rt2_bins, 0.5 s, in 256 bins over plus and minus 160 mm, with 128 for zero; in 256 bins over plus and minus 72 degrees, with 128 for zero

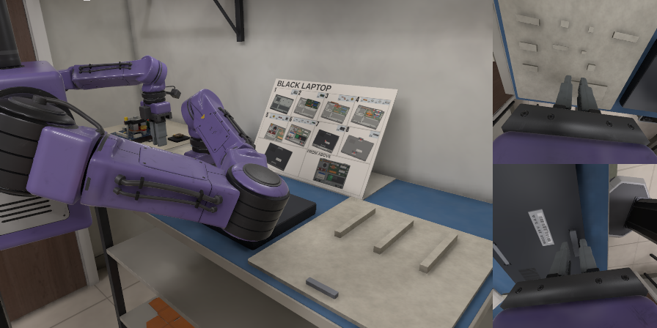R 398 13 63, 0 0 -100, -96 -27 0, 21. L 392 377 115, 0 0 -100, 26 -97 0, 16. Base. Camera 94 -742 445, 44 83 -35, 87 -48 -4

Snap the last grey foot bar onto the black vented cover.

0 142 41 145 128 128 128 198 128 128 128 128 128 128 212 128 128 128
